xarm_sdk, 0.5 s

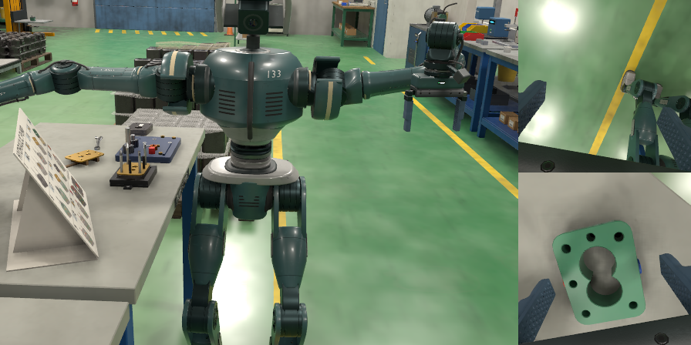R 205 -804 58, 10 -8 -99, -67 -75 -1, 104. L 351 438 294, 0 1 -100, 12 -99 -1, 110. Base. Camera 1673 48 623, -94 -1 -33, -2 100 3
right.set_servo_cartesian([205.1, -804.3, 58.3, -179.4, -7.1, -41.8])
right.set_gripper_position(802)
left.set_servo_cartesian([350.6, 437.7, 293.9, -179.2, 0.2, 6.9])
left.set_gripper_position(850)
base.move(0.0, 0.0, 0.0)

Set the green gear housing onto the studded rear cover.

right.set_servo_cartesian([204.8, -798.0, 51.0, -179.4, -7.1, -41.8])
base.move(0.1, 0.0, 0.0)
